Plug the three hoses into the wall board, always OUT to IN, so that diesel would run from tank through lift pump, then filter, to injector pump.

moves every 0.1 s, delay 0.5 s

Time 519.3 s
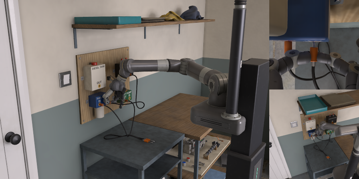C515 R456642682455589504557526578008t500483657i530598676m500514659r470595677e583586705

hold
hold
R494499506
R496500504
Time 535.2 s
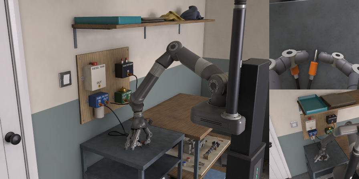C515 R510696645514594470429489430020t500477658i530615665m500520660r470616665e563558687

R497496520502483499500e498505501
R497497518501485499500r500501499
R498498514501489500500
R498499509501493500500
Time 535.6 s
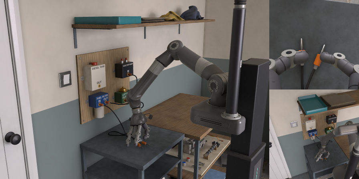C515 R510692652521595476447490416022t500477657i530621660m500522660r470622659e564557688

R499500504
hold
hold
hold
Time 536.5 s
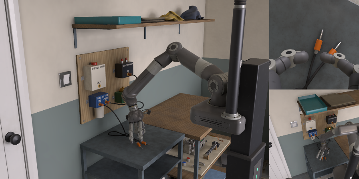C515 R508690663528595485473493404022t500477657i530623658m500522660r470624657e563560688

R503513499500502499500
R503508504500496500500
R504505508500491500500e502507504
R505503511501490500500
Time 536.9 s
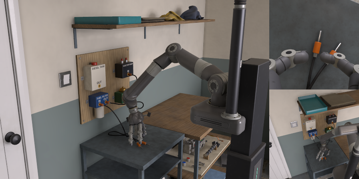C515 R510695660530594482463494407022t500477657i530623658m500522660r470625657e560564688

R505503511501489500500
R504501511500489500500
R503500509500491500500
R501500503500498500500t500499501
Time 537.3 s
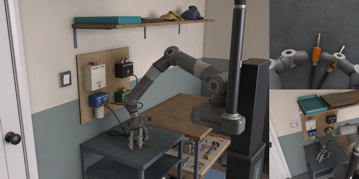C515 R511700660531593481462494408022t500477657i530623658m500522660r470625657e559566688

R499501496500504500500
R499504495500504500500
R499506497t500499501
R500506498t500499502
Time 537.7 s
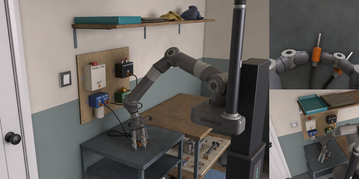C515 R513701665533593486477494403022t500477657i530623658m500522660r470625657e560568690

hold
hold
Rm500498500
Rt500503502m500495500
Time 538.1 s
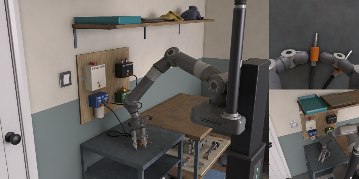C515 R513701665533593486476494403022t500477657i530623658m500522660r470625657e560568689

hold
Rm500495500
Rt500502502m500495500
Rt500502502m500499501
Rt500501500i500501499m500495497r500498502
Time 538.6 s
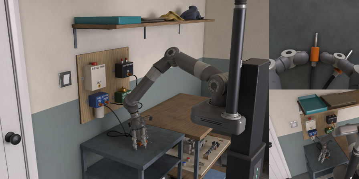C515 R514702665533593487476495403021t500477656i530623658m500522660r470625657e560568689

Rt500506497i500498502m500486492r500495505
Rt500511494i500494505m500478486r500493506
Rt500512495i500491507m500479487r500493506
Rt500513495i500491507m500478487r500493506
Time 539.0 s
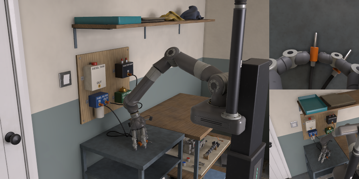C515 R513702665533593487476495403013t500480656i530623658m500516660r470625657e560568689

Ri500494504r500492506
Rt500513495i500497502
R501502499r500492506
R501498499
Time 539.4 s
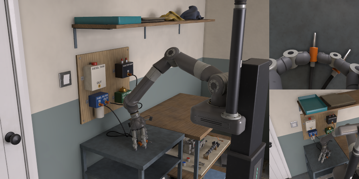C515 R513702665533593486476494403009t500481655i530618663m500513658r470623658e560568690

R501493500
R501488501i500502498m500477486r500492506
R500485500t500511495i500502499m500480488r500492505
R500483499t500508497i500501499m500485492r500492505e504490499
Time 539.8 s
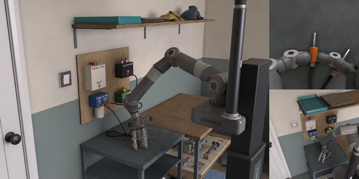C515 R513702665532593485476493403009t500481655i530607671m500513659r470622659e560568690

R500485500t500505499i500502499m500490495r500492505
R500491500t500505498i500503498r500492505
R500496500r500492505
Rr500492504
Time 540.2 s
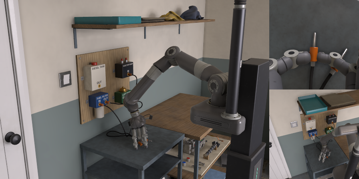C515 R513699665533593485476493403009t500482656i530605672m500514659r470615665e561566689

R500499500r500492504
hold
hold
R500496500
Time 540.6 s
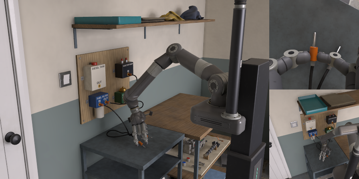C515 R513693665533593486476494403010t500481657i530604673m500514660r470604672e563562689

R500491500
R500481499501499501500
R499471498501498501500
R498462497502496502500e512473493
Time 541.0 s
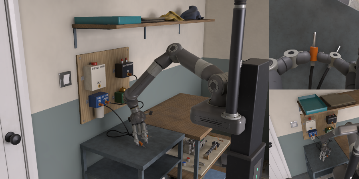C515 R513692665533593486476494403010t500481657i530604673m500514660r470596676e563562689

R498457497502495504500t500507497i500504498m500488493
R498453496502495505500t500508496m500485491
R497451495503494505500t500510495m500483490
R496452493503492506500t500511494i500500499m500481488e520466485
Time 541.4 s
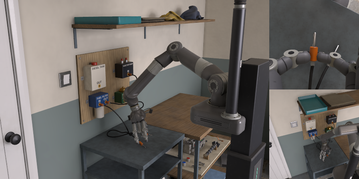C515 R513686665533594487477494403010t500481657i530604673m500514660r470595676e565555687

R495453492502489506500t500513493i500497501m500478486e522470487
R494455492502487506500t500513492i500496502m500477484e520474486
R493458490501485506500i500493504m500477485e519478487
R492462488500482506500t500515492i500493504m500476484e518483491
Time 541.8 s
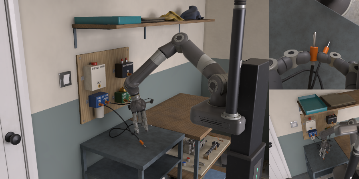C515 R512669663528596491484496401009t500481657i530606671m500514660r470595676e571543683

R491465488500480506500e517487494
R490468488499479506500
R490471488498478505500
R490474489498478504500
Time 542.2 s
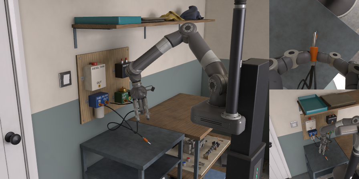C515 R510648660519598499500499400008t500482656i530604672m500514660r470595676e580529677

R489476490498477503500e504505507
R489479490499476501500e498508509
R489483491500475500500
R488486491501474499500
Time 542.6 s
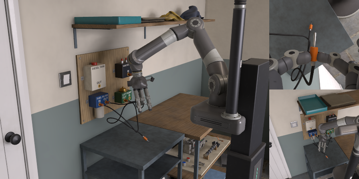C515 R506632655508600503530501405008t500482656i530598675m500514660r470595676e588523673

R488488492502474498500
R489491493503474498500e484511504
R490493493504474498500e484511504
R490495494505474498500e484509501
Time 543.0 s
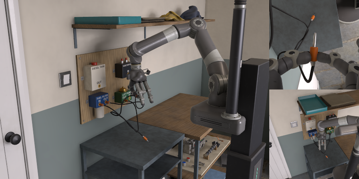C515 R501621650503600503562500422008t500482656i530598675m500514660r470595676e590524676

R490496495506475498500e485508500
R490497497507475499500e487509501
R489498498507474500500e489509503
R488498500507474500500e491511505
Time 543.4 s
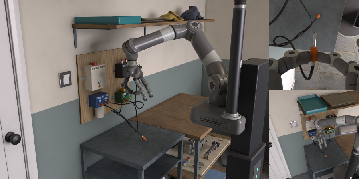C515 R496616647504600507588500453008t500482656i530598675m500514660r470595676e584528677

R487497502507474501500e492513507
R485497504506475502500e495516511
R484498507506476502500e496519513
R482498511505476503500e497523516
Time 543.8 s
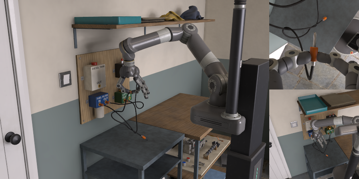C515 R491614645502599517600500491008t500482656i530598675m500514660r470595676e577532678

R479498514504476503500e499526518
R478498518504478503500e498530518
R476498520504479503500e498533518
R474498521503481504500e497534516
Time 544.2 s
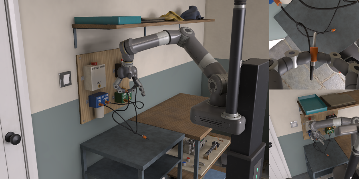C515 R485612646492596526595500531008t500482656i530598675m500514660r470595676e574538681

R473499522502483504500e496534514
R473501522502487503500e493530509
R474502520501492502500e490522503
R479502514501496502500e492516501
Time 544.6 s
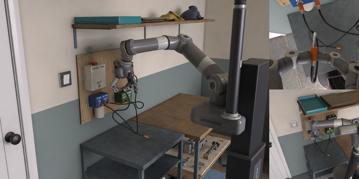C515 R475612652478594527577499563008t500482656i530598675m500514660r470595676e572549688

R487501509501498501500
R494500505
Rt500512494i500499500m500478486r500498500
Rt500509496i500497501m500483490r500496501
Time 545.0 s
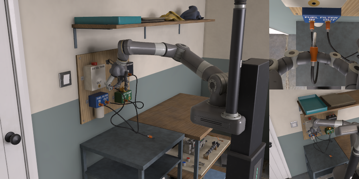C515 R462611662467592523557500582008t500482656i530598675m500514660r470595676e568566694

Rt500506498i500497501m500488494
Ri500497501r500500501
R498499501496501502500m500487493r500501500
R495499503491501503500i500499500r500502500
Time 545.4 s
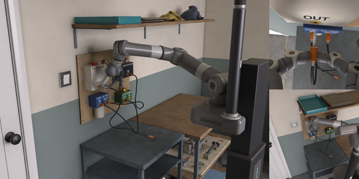C515 R457612666466591523554499584008t500482656i530598675m500514660r470595676e567568694

R495500505489501504500
R495500505489500504500e507521509
R496499504492499503500
R496499503
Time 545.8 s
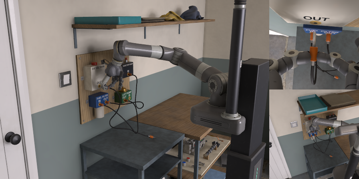C515 R456612666466591523554499584009t500482657i530595676m500514661r470592677e567568694

R495500502
R495500502
R496500503
R497500504
